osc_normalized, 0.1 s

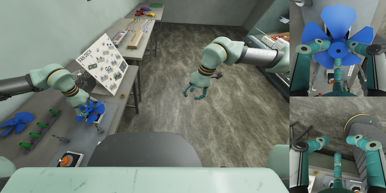R 442 -259 175, 0 0 -100, -94 35 0, 43, tips 0 -29 146, 26 15 146, -26 15 146. L 383 318 112, 1 -3 -100, 42 -91 3, 36, tips 0 27 146, 22 -13 145, -22 -13 145. Base. Head 0 52. Camera 101 0 587, 62 0 -79, 0 -100 0

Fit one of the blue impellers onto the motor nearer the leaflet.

[0.000, 0.000, 0.000, 0.000, 0.000, 0.000, 0.40, 0.000, 0.000, 0.000, 0.000, 0.000, 0.000, 0.000, 0.000, 0.000, 0.001, 0.001, -0.010, 0.000, 0.000, 0.000, 0.69, 0.000, 0.007, 0.004, 0.016, -0.005, 0.010, -0.010, -0.008, 0.009, 0.000, 0.000, 0.000, 0.000, 0.000]
